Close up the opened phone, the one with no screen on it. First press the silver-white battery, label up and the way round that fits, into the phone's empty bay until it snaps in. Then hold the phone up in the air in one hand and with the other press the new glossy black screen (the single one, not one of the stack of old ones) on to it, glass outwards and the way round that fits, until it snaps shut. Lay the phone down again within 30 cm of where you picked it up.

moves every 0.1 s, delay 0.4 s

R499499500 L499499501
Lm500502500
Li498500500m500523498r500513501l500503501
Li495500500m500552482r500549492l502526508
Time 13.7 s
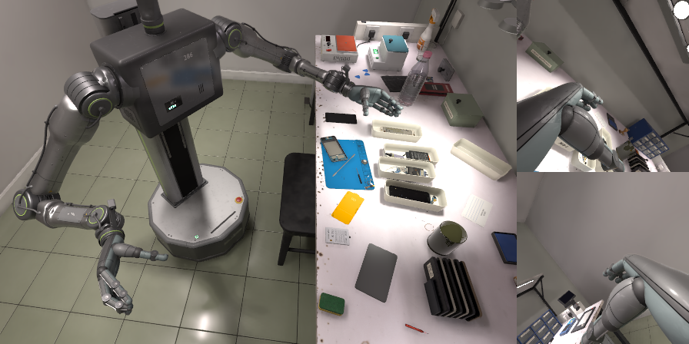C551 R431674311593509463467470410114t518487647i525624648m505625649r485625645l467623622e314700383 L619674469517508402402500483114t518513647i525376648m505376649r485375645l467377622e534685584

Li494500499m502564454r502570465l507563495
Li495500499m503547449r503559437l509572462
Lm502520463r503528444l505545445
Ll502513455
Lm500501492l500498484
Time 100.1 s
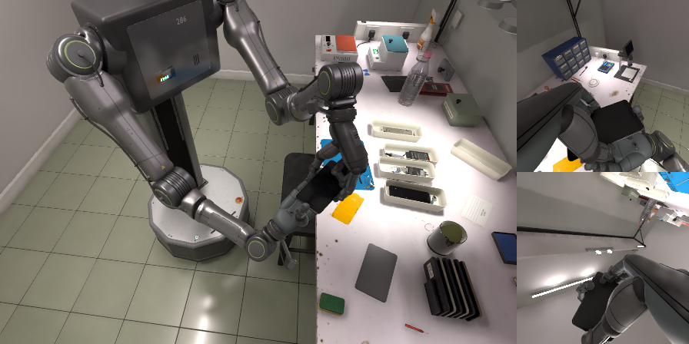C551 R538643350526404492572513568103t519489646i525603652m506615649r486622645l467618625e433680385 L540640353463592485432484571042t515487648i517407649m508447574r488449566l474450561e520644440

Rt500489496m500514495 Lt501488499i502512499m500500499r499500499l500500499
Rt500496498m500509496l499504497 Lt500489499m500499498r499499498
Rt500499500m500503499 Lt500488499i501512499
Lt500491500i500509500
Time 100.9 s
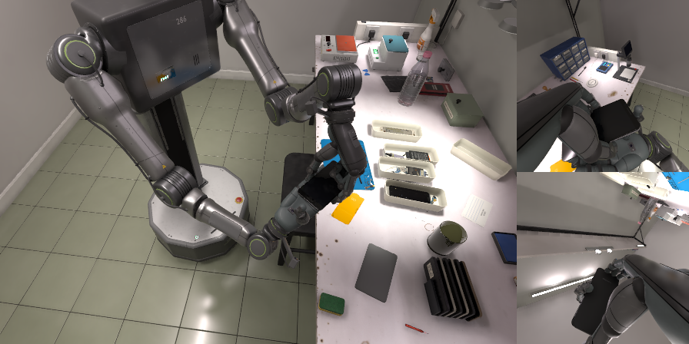C551 R539642351525404491572512569114t518477641i525634643m505636643r485636639l467632617e433680385 L539641352462591484432484572040t518485648i518407649m508446576r488449567l474451561e520645440

Lm500501504r500501504l501501503
Lt500493499i501506499
Rt500499499i500502499m500501499r500501499l499504497 Lt500489499i501510499m500500499r500500499l501500500
Rt500495496i500505496m500505496r500505496l499507494 Li501511499m500499497r500499497l500499498
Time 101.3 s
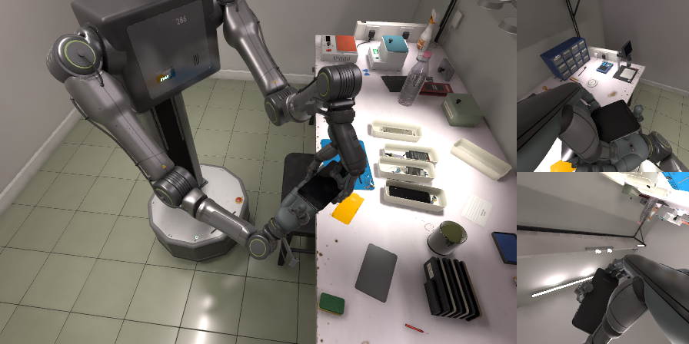C551 R539642351525404491572512569114t518477641i525634643m505635643r485636639l467630618e433680385 L539641352462591484432484572041t518486648i517406649m508447578r488450569l474452563e520645440

Rt501493496i500507495m500507495r500507495l499507494 Lt501491499i501509499
Rt499494496m500505496l499507494 Lt501493500i501506500m500499497r500499497l500499498
Rt499497498l500504496 Lt501495500i501504500m500500499r500500499
Rt499499499l499504496 Lt500496500i500503500m500501502r500501501l501500501
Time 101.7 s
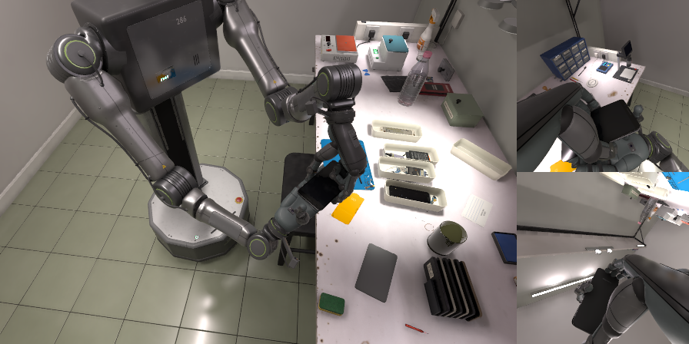C551 R539642351525404491572512569114t518476641i525635642m505636643r485636638l467631617e433680385 L539641352462591484432484572040t518485648i518407649m508448579r488450571l474452564e520645440

Lt500496500i500503500m500501504r500501503l501501503
Lt500495500i500504500m500501504r500501503
Lt501493500i501507500m500500501
Lt501491499i501509499m500500499r500499499l500500499
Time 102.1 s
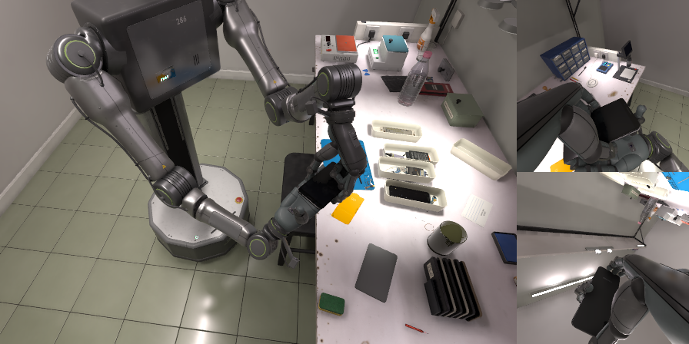C551 R539642351525404491572512569114t518470637i525641638m505642638r485643634l467636613e433680385 L539641352462591484432484572041t518486648i518407649m508447576r488450568l474451562e520645440

Lt501490499m500500497r500499497l500499498
Lt500492499m500500497l500499497
Lt500494500i500505500m500499498
Lm500500501r500500501l501500500
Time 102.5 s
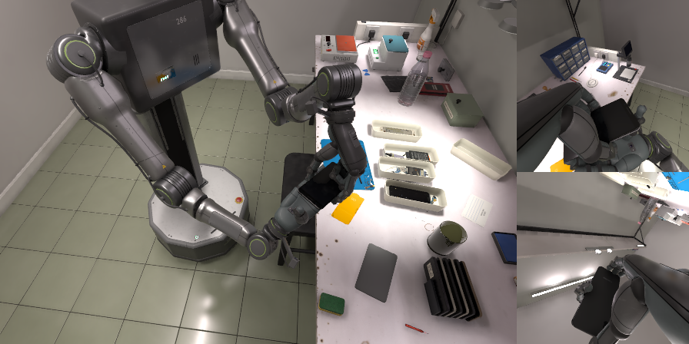C551 R539642351525404491572512569114t518470637i525641638m505642638r485643634l467635614e433680385 L539641352462591484432484572040t518486648i518406649m508448580r488451571l474452565e520645440

Lt501487499i501511499l501501501
Lt502480498i502519497m500500501r499500500l501500501
Lt502480498i502519497m500499498r500499498l500499499
Lt502479497i502519497
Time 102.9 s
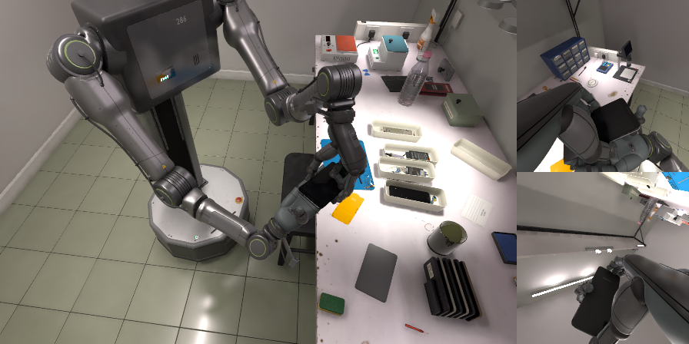C551 R539642351525404491572512569114t518470637i525641638m505642638r485643634l467635614e433680385 L539641352462591484432484572040t518485648i518407649m508447578r488450569l474451562e520645440

Lm500499497r500499498l500499498
hold
hold
L499499501500500499500
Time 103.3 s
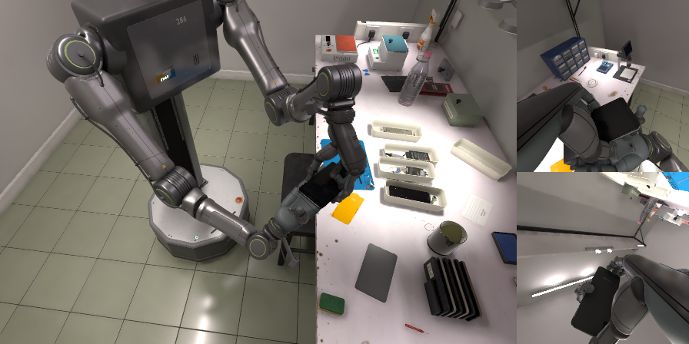C551 R539642351525404491572512569114t518470637i525641638m505642638r485643634l467635614e433680385 L539641352462591484432484572038t518484648i518410648m508447577r488449568l474450562e520645440

L499498501501500498500
L499498501503501496500
L499498501504501495500
L499498501504501495500
L499499501504501496500
hold
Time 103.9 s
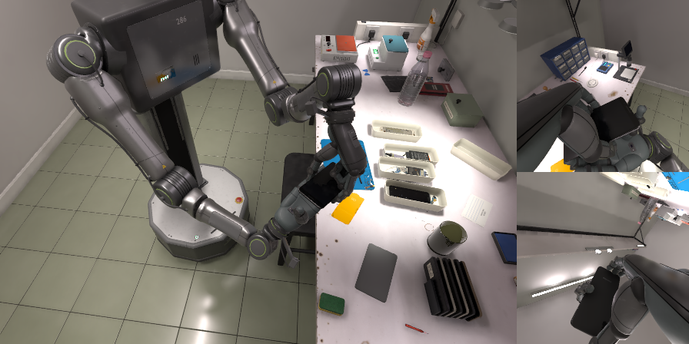C551 R539642351525404491572512569114t518470637i525641638m505642638r485643634l467635613e433680385 L539641352464592485432485572037t519483648i518409648m508446575r488449567l474450561e519644439

hold
L499498502
hold
hold
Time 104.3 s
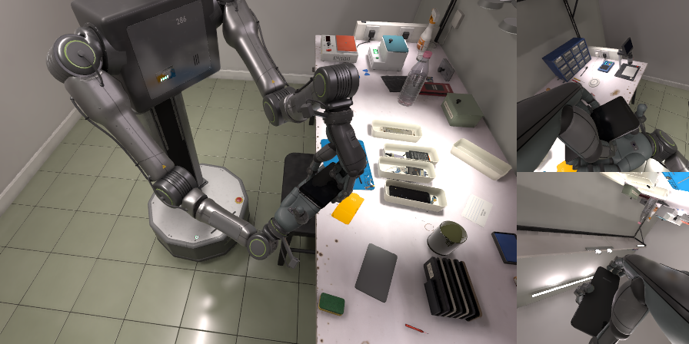C551 R539642351525404491572512569114t518470637i525641638m505642638r485643634l467635613e433680385 L539641352468594489432485572037t519483648i518409648m508446575r488449567l474450561e518643438

hold
R501499502499500499500t500498499i500502498m500502499r500501498l499504496
R503499503497500499500t500497499m500503499r500502498
R506499505494501498500i500502498m500502498
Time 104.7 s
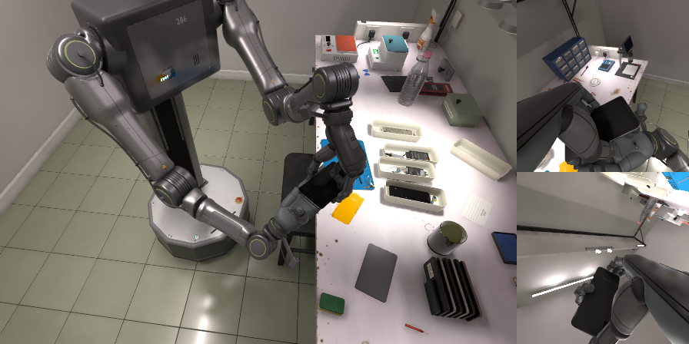C551 R539642351525404491572512569114t518470637i525641638m505642638r485643634l467635613e433680385 L539641353468594490432485572037t519483648i518409648m508446575r488449567l474450561e518643437

R507499506493501497500m500501499l499504496
R507495505494501497500
R505490504496500498500
R503487503l499504496
R502487502
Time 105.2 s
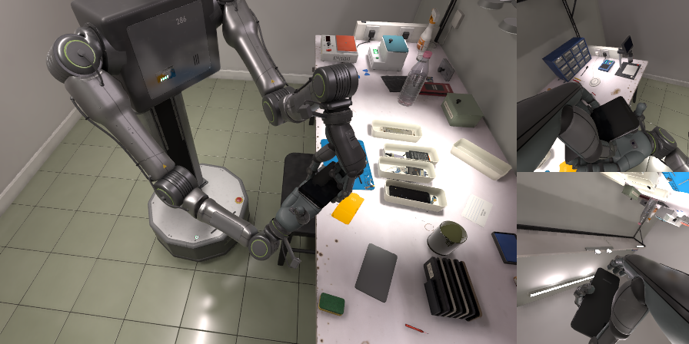C551 R540642352523403496572514568114t518467636i525643635m505644636r485644632l467636613e435678384 L539641353468594490432485572037t519483648i518409648m508446575r488449567l474450561e518643437

R501490502l499504496 L499498501
Rl499504496
hold
Rl499504496
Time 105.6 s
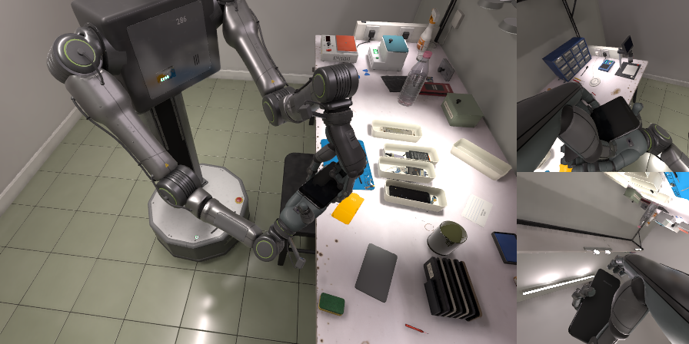C551 R542640353521402499573515567114t518467636i525644635m505644636r485645632l467637612e437676383 L539641353468594490432485572037t519483648i518409648m508446575r488449567l474450561e518643437

hold
hold
R499498501500501499500
hold
R499498501500501498500
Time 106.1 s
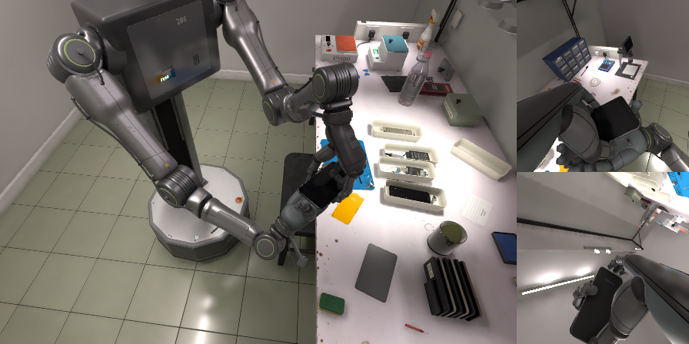C551 R542638353521402499573515567114t518467636i525644635m505644636r485645632l466639611e438676382 L539641352468594490432485572037t519483648i518409648m508446575r488449567l474450561e518643437

R499498502500501498500
hold
R499499502500500499500
hold
Rt500502500i500498501m500498501r500498502l500497503
